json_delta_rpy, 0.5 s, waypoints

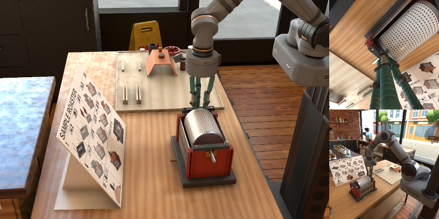R 496 216 161, -1 0 -100, -3 100 0, 25. Base. Camera 743 1319 877, -10 -83 -54, -99 11 2

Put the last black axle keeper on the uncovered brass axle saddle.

{"arm": {"position": {"x": 0.5, "y": -0.7, "z": -7.3}, "rotation": {"roll": -0.1, "pitch": -0.1, "yaw": 0.0}, "grip": 0.13}, "base": {"forward": 0.0, "left": 0.1, "turn_left": 0.0}}
